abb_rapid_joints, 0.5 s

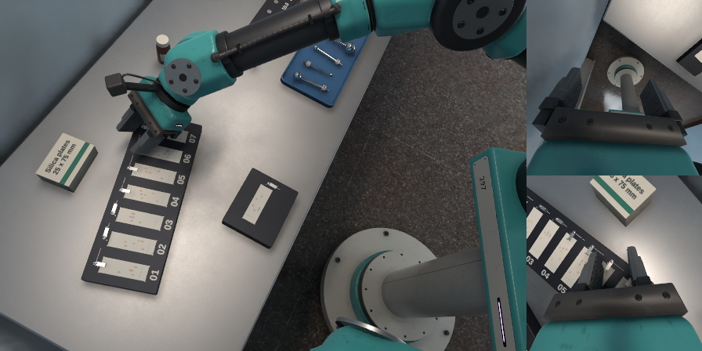R joints -5 66 57 21 24 121, 886 -110 43, 54 47 -70, 65 -76 0, 40. L joints -5 32 94 -24 59 18, 646 290 223, 0 0 -100, 0 -100 0, 94. Camera 733 197 678, -12 -39 -91, -98 -10 17
T_ROB_R: MoveAbsJ [-4.9,65.8,57.4,21.4,24.3,120.9], vmax, fine, tool0;
T_ROB_R: g_MoveTo 40.0;
T_ROB_L: MoveAbsJ [-5.4,31.7,93.7,-23.5,58.8,18.4], vmax, fine, tool0;
T_ROB_L: g_MoveTo 94.0;

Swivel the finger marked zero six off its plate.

T_ROB_R: MoveAbsJ [-3.7,66.4,55.2,21.5,26.2,120.0], vmax, fine, tool0;
T_ROB_R: g_MoveTo 39.8;
